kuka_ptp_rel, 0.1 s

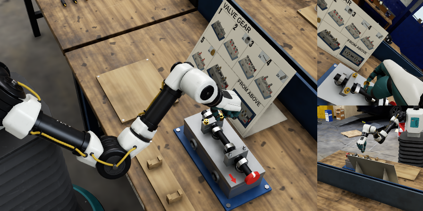R joints 35 32 94 23 -92 14, 553 -435 183, 0 0 -100, 97 -25 0, 2, tips 17 35 125, 16 58 126, 7 45 63, -11 43 56, -22 42 51. Torso joints 401. Base. Camera -108 -947 1197, 40 50 -76, 78 -63 0

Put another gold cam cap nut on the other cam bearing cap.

PTP_REL {A1 0.30, A2 0.80, A3 -2.34, A4 -1.76, A5 1.32, A6 2.19}
GRIP(0.0)
